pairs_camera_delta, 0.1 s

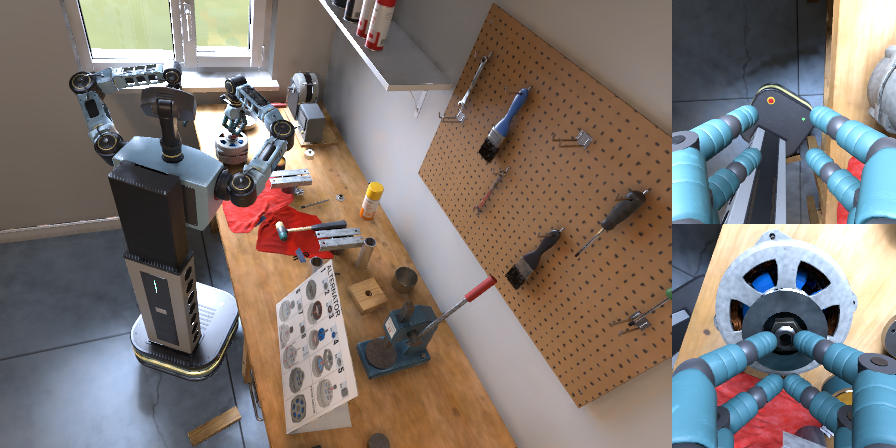R -439 -407 1805, -21 64 74, 64 -48 60, 11, tips 18 -13 129, 19 14 129, -19 7 128, -19 -8 128. L -651 -423 1712, -20 64 74, 94 -9 33, 36, tips 19 26 131, 19 -26 131, -19 -26 131, -19 25 131. Base. Camera 1281, 19 -66 -72

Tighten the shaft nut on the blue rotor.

R: position x=-11 y=+13 z=+8 rotation rx=-7.3 ry=+20.0 rz=+20.8 grip=-11 thumb thumb_x=+0 thumb_y=+6 thumb_z=-1 index index_x=+0 index_y=-13 index_z=-3 middle middle_x=+0 middle_y=-6 middle_z=-2 ring ring_x=+0 ring_y=+6 ring_z=-2 | L: position x=+0 y=-1 z=+1 rotation rx=-0.1 ry=-0.1 rz=+0.0 grip=-1 index index_x=+0 index_y=+0 index_z=+0 middle middle_x=+0 middle_y=+0 middle_z=+0 ring ring_x=+0 ring_y=-1 ring_z=-1 | base forward=+0 left=+0 turn_left=+0.0
